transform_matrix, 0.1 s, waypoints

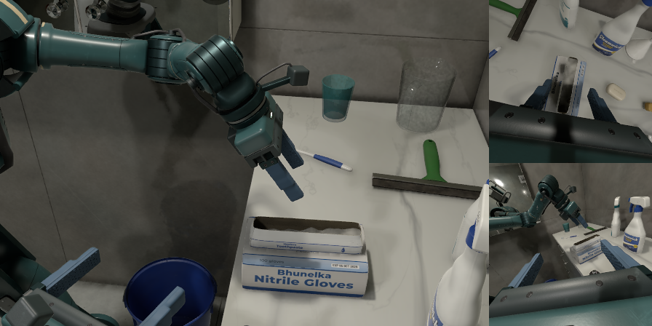R 384 -214 234, 47 88 -7, 88 -47 3, 110. L 573 30 198, 55 -3 -84, -5 -100 0, 69. Camera 526 -598 677, -4 81 -59, 100 5 0
right matrix: 0.008 0.884 0.468 0.384 0.075 -0.467 0.881 -0.214 0.997 0.028 -0.070 0.234; gripper: 0.110
left matrix: 0.836 -0.047 0.547 0.573 -0.038 -0.999 -0.027 0.030 0.548 0.002 -0.837 0.198; gripper: 0.069

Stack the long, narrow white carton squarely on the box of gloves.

done
